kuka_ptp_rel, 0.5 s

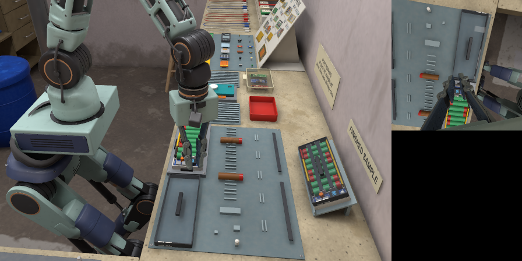R joints 1 16 -28 122 10 44 32, 379 -168 890, 0 0 -100, -92 -39 0, 14. Torso joints 282. Camera 438 -811 1421, -7 82 -57, 100 8 -1

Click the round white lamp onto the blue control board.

PTP_REL {A1 17.77, A2 13.79, A3 9.12, A4 -22.05, A5 0.73, A6 7.71, A7 -46.17}
